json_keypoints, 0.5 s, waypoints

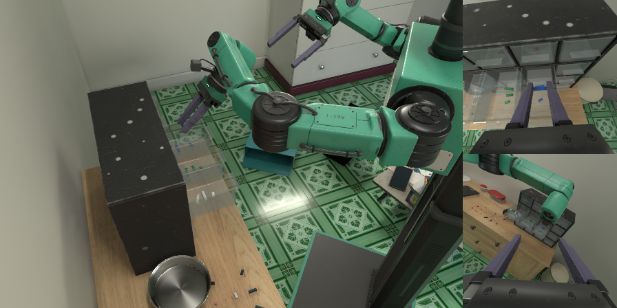R 409 -83 376, 46 80 -39, 88 -37 29, 80. L 600 144 236, 48 51 -71, 72 -69 -1, 27. Camera 174 775 871, 29 -64 -71, -91 -41 -1
{"right": {"points": [353.1, -178.0, 422.7, 364.5, -64.0, 361.2, 452.8, -101.2, 390.0]}, "left": {"points": [542.6, 82.6, 321.9, 617.2, 127.3, 235.9, 583.2, 160.1, 236.5]}}

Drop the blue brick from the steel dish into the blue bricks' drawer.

{"right": {"points": [352.7, -176.7, 422.9, 364.1, -62.7, 361.5, 452.4, -99.8, 390.4]}, "left": {"points": [549.7, 91.0, 259.8, 627.4, 129.3, 172.0, 586.5, 169.4, 171.9]}}
